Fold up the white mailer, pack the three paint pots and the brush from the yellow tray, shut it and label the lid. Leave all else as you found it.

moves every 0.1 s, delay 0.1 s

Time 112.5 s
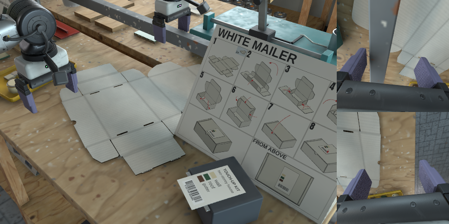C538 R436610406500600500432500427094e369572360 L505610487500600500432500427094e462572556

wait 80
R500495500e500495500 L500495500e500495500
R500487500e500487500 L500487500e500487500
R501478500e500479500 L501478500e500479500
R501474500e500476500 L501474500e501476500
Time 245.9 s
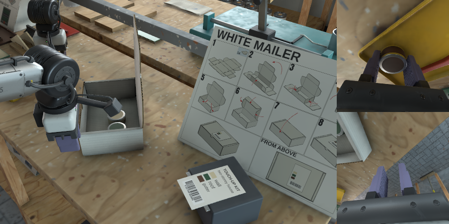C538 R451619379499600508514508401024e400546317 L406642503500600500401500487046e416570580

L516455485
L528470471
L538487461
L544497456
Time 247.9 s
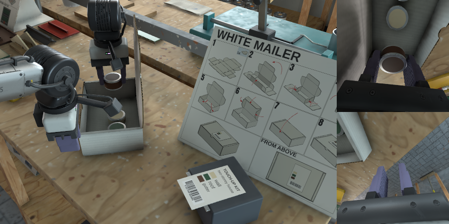C538 R451619379499600508514509401024e400546317 L464623445500600500401500487046e454571525

L500538500
L499543500
L500536500
L501528501
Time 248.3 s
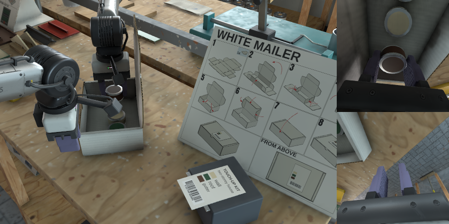C538 R451619379499600508514508401024e400546317 L464635444500600500401500487046e450576524

L500521501500499499513
L499512500
hold
L501500500
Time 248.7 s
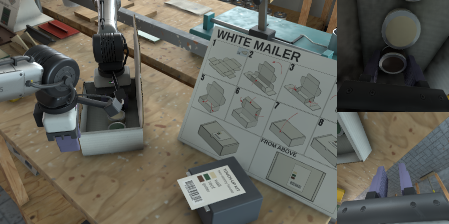C538 R451619379499600508514509401024e400546317 L464644445500600500401500486046e448579522

hold
hold
hold
hold
L500473500
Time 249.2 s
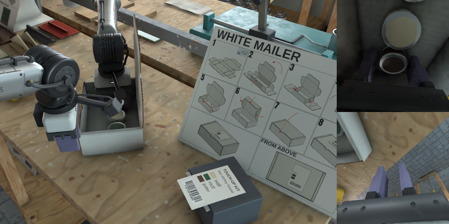C538 R451619379499600508514509401024e400546317 L464644445500600500401500486059e448579522

L497448503500501501475e515482513
L485447514500506501500e513481524
L469465528501511502500
L454484538501514504500
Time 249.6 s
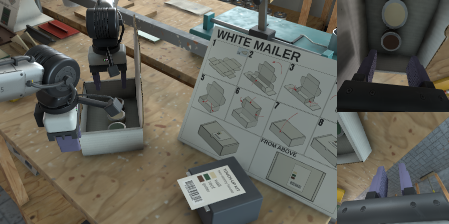C538 R451618379499600508514509401024e400546317 L460627448500600500400500492059e452574527

L450495543501516505500
L448501545501517504500
L448502545502517504500
L447503545502517504500
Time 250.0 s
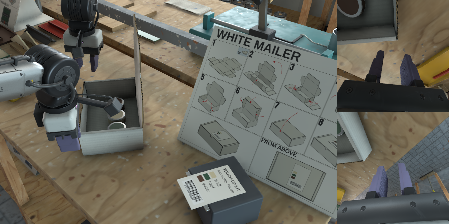C538 R451619379499600509514509401024e400546317 L440625466495600502401495515034e447572545

L448502545501517504500
L448502545501516505500
L449502544501516505500
L449502544502517504500e479491532
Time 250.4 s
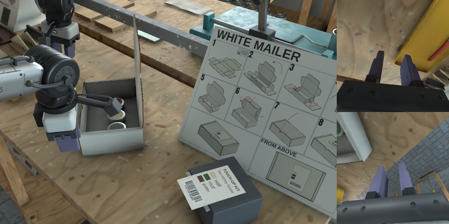C538 R451619379499600509514509401024e400546317 L418625485490599505408489537034e439570561

L449502544502517504500e478490531
L449501544501516504500e474490531
L452501541501515504500e474490529
L470501527501510502500
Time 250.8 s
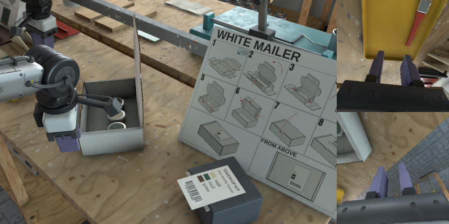C538 R451619379499600509514509401024e400546317 L395626506487599510422483560034e426565577

L489500510
hold
L501500499
hold
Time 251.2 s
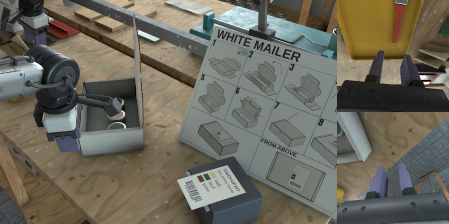C538 R451619379499600508514508401024e400546317 L392626508487599511424483563034e424565579

hold
hold
L501501500
hold
hold
